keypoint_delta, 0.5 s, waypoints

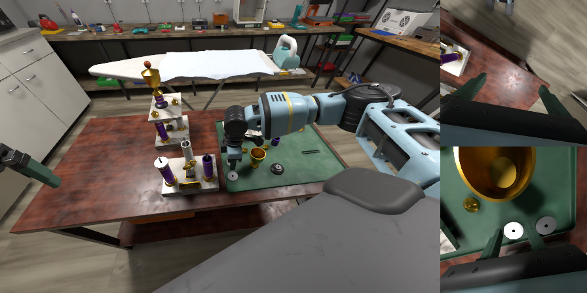R 46 487 341, 0 100 1, 7 1 -100, 48. L -386 266 112, 0 100 0, -90 0 -44, 110. Base. Head -26 49. Camera 512, 0 76 65, 100 0 0

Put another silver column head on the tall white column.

R498481500501500487499500514 L500500500 B500500500
